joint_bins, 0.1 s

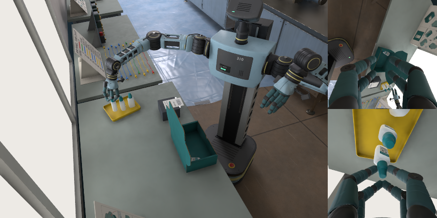R joints 104 71 -111 65 -82 64 90, 559 -559 907, 34 -4 -94, 12 99 0, 17, tips 18 -16 129, 19 17 130, -19 5 126, -19 -5 126. L joints 91 77 -47 117 -73 100 31, 417 280 1147, 40 -27 -88, 87 -19 46, 26, tips 19 21 131, 19 -21 131, -19 -21 131, -19 20 131. Torso joints 636. Base. Camera 1206 387 1820, -56 -47 -68, -59 80 -6

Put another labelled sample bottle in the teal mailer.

138 128 132 134 123 141 125 5 128 128 128 128 128 128 128 128 128 128 128 128 128 128 128 128 128 128 128 59 128 128 128 128 128 128 128 128 128 128 128 128 128 128 128 128
